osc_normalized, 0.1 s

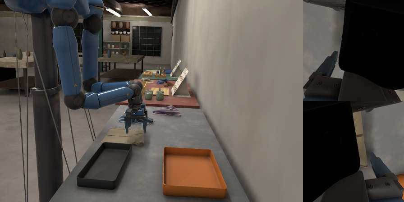R 375 -3 861, 7 0 -100, 100 0 7, 87. L 373 114 863, 7 0 -100, -100 1 -7, 86. Base. Camera 517 -1359 1342, -4 97 -22, 100 5 4

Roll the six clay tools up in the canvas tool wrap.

[0.009, 0.000, -0.004, 0.002, 0.033, 0.001, -0.88, 0.011, -0.001, -0.007, 0.000, 0.032, -0.001, -0.88, 0.000, 0.000, 0.000]
